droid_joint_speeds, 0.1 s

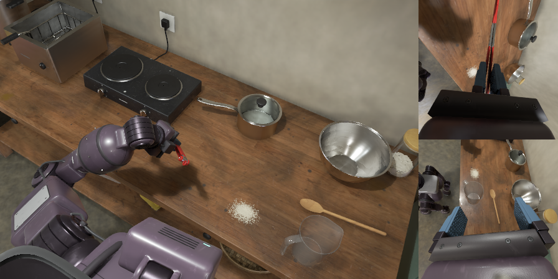R joints 46 69 18 92 -61 100 -69, 596 -421 420, 18 81 -56, 93 4 36, 94. L joints 37 54 -1 137 51 -99 -58, 563 273 247, 59 -14 -79, 76 -25 61, 12. Torso joints 177. Camera 67 -118 1052, 55 30 -78, 52 -86 4

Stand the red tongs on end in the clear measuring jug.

[-0.03, 0.01, 0.03, 0.02, 0.01, 0.00, 0.01, 0.00, 0.55, -0.25, -0.33, -0.04, 0.31, -0.04, 0.62, 0.93, 0.001]
